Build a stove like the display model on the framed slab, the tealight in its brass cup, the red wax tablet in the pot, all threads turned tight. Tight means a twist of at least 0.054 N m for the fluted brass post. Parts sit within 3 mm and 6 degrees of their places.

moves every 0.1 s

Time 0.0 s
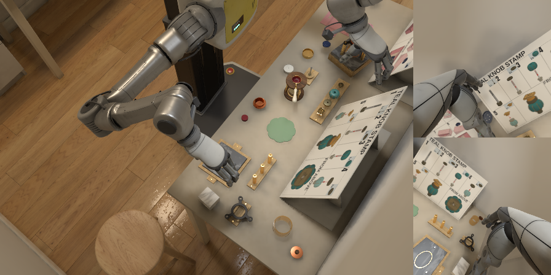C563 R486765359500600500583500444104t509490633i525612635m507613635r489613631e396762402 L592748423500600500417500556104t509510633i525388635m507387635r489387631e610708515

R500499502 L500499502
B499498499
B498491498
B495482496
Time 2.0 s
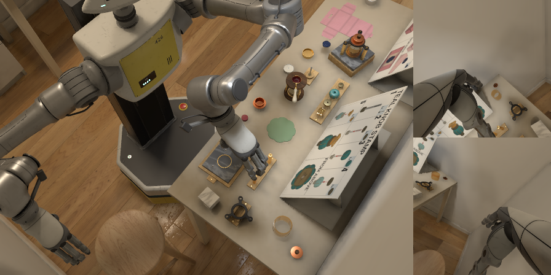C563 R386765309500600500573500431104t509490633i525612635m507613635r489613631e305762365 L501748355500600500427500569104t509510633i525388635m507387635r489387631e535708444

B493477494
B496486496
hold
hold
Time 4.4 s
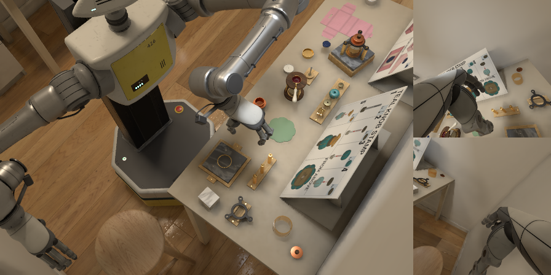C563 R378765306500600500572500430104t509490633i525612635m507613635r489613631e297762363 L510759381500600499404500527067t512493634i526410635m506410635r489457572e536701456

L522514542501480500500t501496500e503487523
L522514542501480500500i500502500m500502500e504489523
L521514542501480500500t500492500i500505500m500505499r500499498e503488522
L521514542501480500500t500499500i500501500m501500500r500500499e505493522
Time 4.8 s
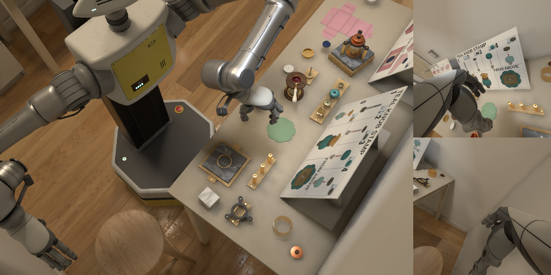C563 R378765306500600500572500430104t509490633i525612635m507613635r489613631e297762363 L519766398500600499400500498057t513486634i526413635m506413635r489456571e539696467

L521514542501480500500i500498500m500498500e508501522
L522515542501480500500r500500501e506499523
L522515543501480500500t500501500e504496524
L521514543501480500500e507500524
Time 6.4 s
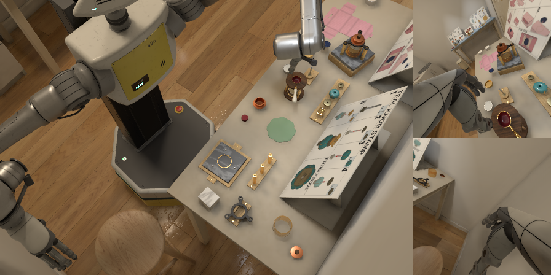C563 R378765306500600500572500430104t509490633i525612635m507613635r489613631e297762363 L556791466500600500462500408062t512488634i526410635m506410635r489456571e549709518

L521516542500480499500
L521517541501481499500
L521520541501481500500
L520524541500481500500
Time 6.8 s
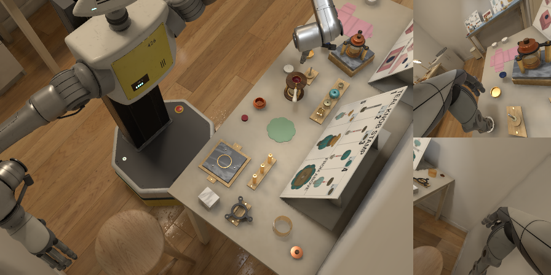C563 R378765306500600500572500430104t509490633i525612635m507613635r489613631e297762363 L564798481500600500486500401062t512488634i526410635m506410635r489456571e547714531

L520527540500481499500
L519527538500482499500
L515521531500486500500
L510514521500491500500
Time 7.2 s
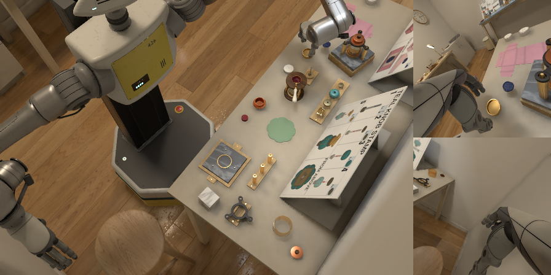C563 R378765306500600500572500430104t509490633i525612635m507613635r489613631e297762363 L573810497499600500513500401062t512488634i526410635m506410635r489456571e546719538

L505507511500495499500
hold
hold
hold
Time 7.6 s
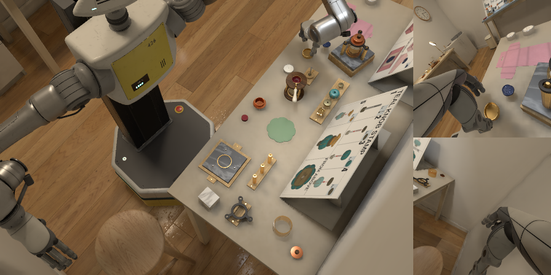C563 R378765306500600500572500430104t509490633i525612635m507613635r489613631e297762363 L573811499500600500516500401062t512488634i526410635m506410635r489456571e545720539

hold
hold
hold
L499499501
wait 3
L498502499
L497507498
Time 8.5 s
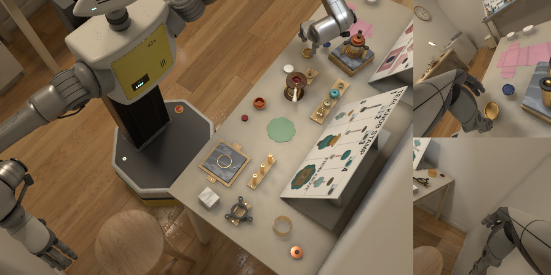C563 R378765306500600500572500430104t509490633i525612635m507613635r489613631e297762363 L573812499500600500516500401062t512488634i526410635m506410635r489456571e545720539

L498513499
L499517500
L500517501
L500514501t500498500i500502500m500501500
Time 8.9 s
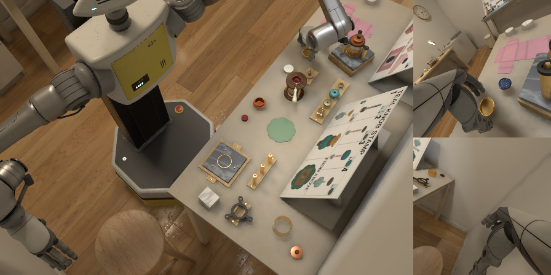C563 R378765306500600500572500430104t509490633i525612635m507613635r489613631e297762363 L573818498500600500516500401062t512488634i526410635m506410635r489456571e547722537

L499509501t500497500i500501500
L499505501t500493500i500503500m500503500r500500498
Lt500498500r501500500
Lt500497500i500503500
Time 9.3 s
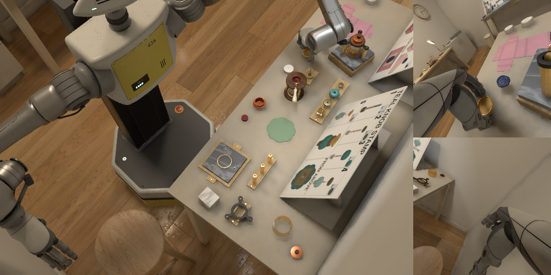C563 R378765306500600500572500430104t509490633i525612635m507613635r489613631e297762363 L573821498500600500516500401054t513484634i526414635m506413635r490456571e548724536

Lt500499500r500500501
L499500500t501496500i500504500m500504500
Lt501496500i500505500m500505500
Lt501496500i500505500m500505500
Lt501496500i500505500m500505500
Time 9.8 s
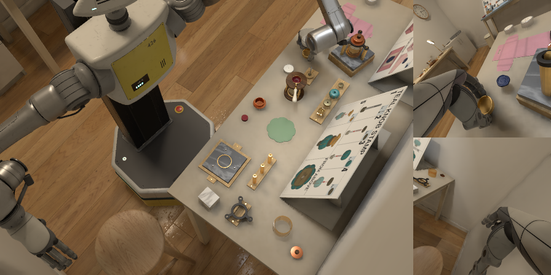C563 R378765306500600500572500430104t509490633i525612635m507613635r489613631e297762363 L573821498500600500516500401046t514480634i526418635m506417635r489456571e548724536

Li500505500m500505500
Lt501496500i500505500m500505500
Lt500501500i500501500m500505500
L500499501i500499500m500501500
Lt500495499i500503499
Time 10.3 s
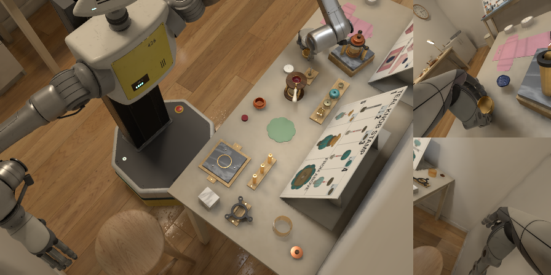C563 R378765306500600500572500430104t509490633i525612635m507613635r489613631e297762363 L573821498500600500516500401041t514479634i526422636m506423635r489456571e548724536

Lt501489498i499505499m500502499r500500497
Lt501492499i499504499m500502499
Lt500495499r500500497
Lt500494499r500500497
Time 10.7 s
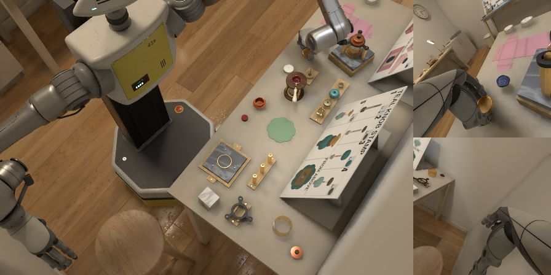C563 R378765306500600500572500430104t509490633i525612635m507613635r489613631e297762363 L573821498500600500516500401038t514477634i525423635m506423635r489456568e548724536

Lt500492499i500505499m500503499r500500497
Lt500492499r500500497
Lt500492499r500499497
L499498501t500492498r500499497
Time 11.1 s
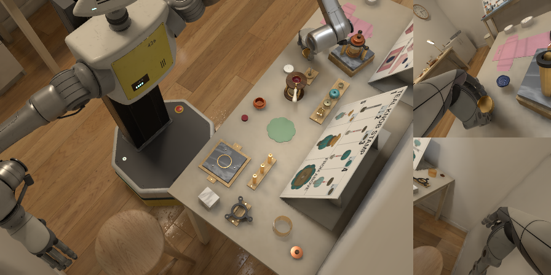C563 R378765306500600500572500430104t509490633i525612635m507613635r489613631e297762363 L573821498500600500516500401038t514477634i526423635m506423635r489456564e548724536

L499492500t500491498m500503499r500499497
L497484497t500491498
L489475487500499500500t500491499m500504499r500499498
L481468476500497500500t500491499i499505499
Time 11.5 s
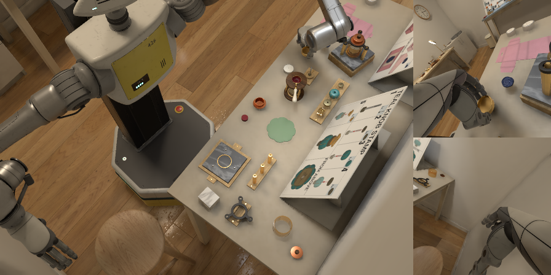C563 R378765306500600500572500430104t509490633i525612635m507613635r489613631e297762363 L570813495500600500517500401037t514477634i526423635m506423635r489455561e547722537

L475465467500496500500t500490498i499506499r500499499e503488484
L473466462500497500500t500489498
L471467460500497501500t500489498
L470470460500496501500t500489498m500505499
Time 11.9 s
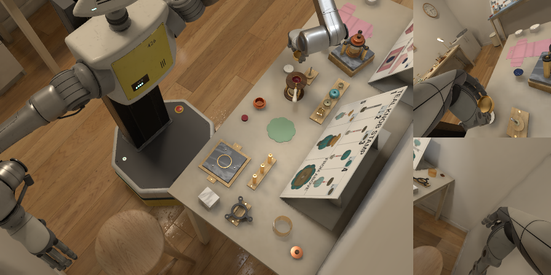C563 R378765306500600500572500430104t509490633i525612635m507613635r489613631e297762363 L558799479500600500522500402037t514476634i526423635m506423635r489454560e549717529

L469475458500496501500t500490498
L467481456500496501500t500490498e508491460
L466490454500496501500t500489498e508493454
L465499453500496500500t500489498e508498451
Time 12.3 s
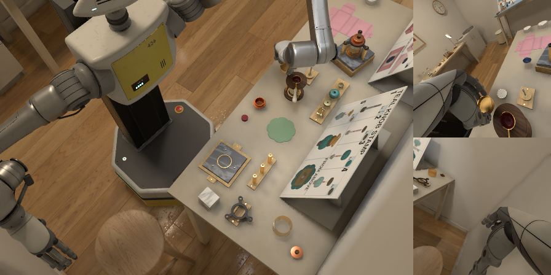C563 R378765306500600500572500430104t509490633i525612635m507613635r489613631e297762363 L544793460501600501527501404037t514476634i526423635m506423635r489454560e552713514

L465506453499495501500t500489498e507503449
L466510454499495501500t500489498e505506448
L466512454499496501500t500489498e503508447
L466513454499496501500t500489498e500510446
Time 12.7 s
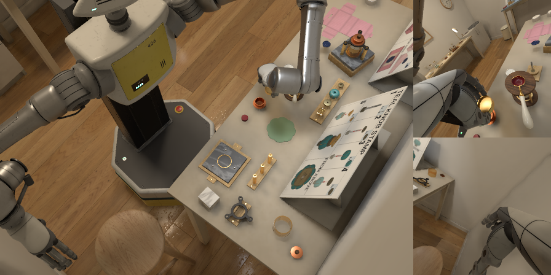C563 R378765306500600500572500430104t509490633i525612635m507613635r489613631e297762363 L530797440501600501533501406037t514476634i526423635m506423635r489454560e553715491

L466512454499496501500t500489498e497511448
L466513454499496500500t500490498e493511447
L466513454499495500500t500490498
L466512455498495501500t500489498
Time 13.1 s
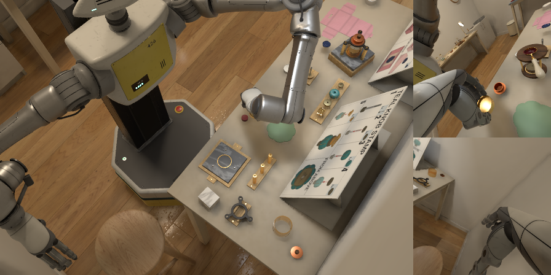C563 R378765306500600500572500430104t509490633i525612635m507613635r489613631e297762363 L516803421501600502539501408037t514476634i526423635m506423635r489454560e550720469

L466512455498496501500t500489498
L465512454499496500500t500489498
L465512454499496500500t500489498
L466512454498496501500t500489498e476514455
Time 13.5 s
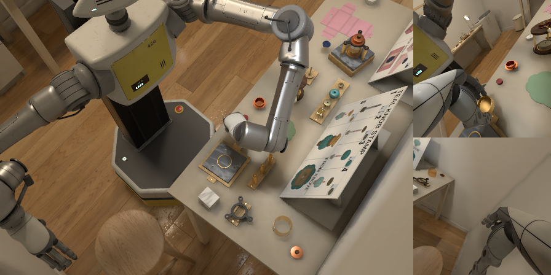C563 R378765306500600500572500430104t509490633i525612635m507613635r489613631e297762363 L501808401500600501544501410037t514476634i526423635m506423635r489454560e543726449

L468512456498496500500t500489498
L470511460498496500500t500489498
L477508471499497500500t500489498
L485505482499498500500t500490498
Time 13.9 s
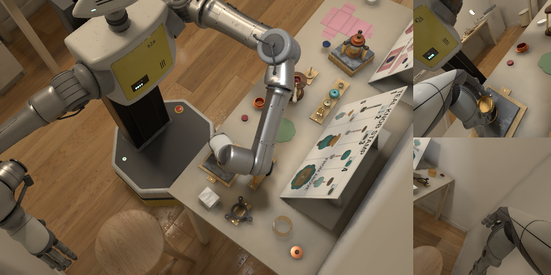C563 R378765306500600500572500430104t509490633i525612635m507613635r489613631e297762363 L490812386500600502548501412037t514476634i526423635m506423635r489454560e533732433

L493502492t500490498
L498501498t500489498
Lt500489498
Lt500489498
Lt500490498
Lt500490498
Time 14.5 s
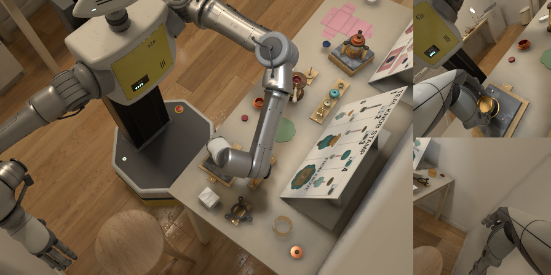C563 R378765306500600500572500430104t509490633i525612635m507613635r489613631e297762363 L489812385500600500549500413037t514476634i526423635m506423635r489454560e531733431

Lt500489498
Lt500489498
Lt500490498
Lt500490498
Lt500490498
L500499502t500489498
Lt499489498
Lt499489498
Lt499490498
Lt499490498
L500500502t499489498
L501503504t499489498
L501507504t499490498
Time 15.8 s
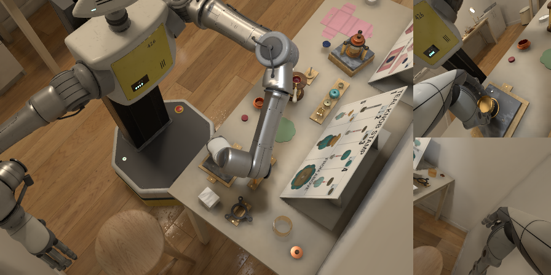C563 R378765306500600500572500430104t509490633i525612635m507613635r489613631e297762363 L489813385500600500549500413037t514476634i526423635m506423635r489454560e531733432

L500510503t499490498
L500509501t499490498
L500506501t499489498
L500503501t499489498
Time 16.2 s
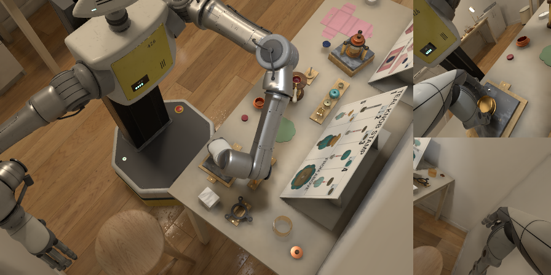C563 R378765306500600500572500430104t509490633i525612635m507613635r489613631e297762363 L489817386500600500549500413037t514476634i526423635m506423635r489454560e531736431

Lt499490498
Lt499489498
Lt499489498
Lt499489498
Lt500495499i500503499m500502499
L500499502t500500499i500501500m500501500
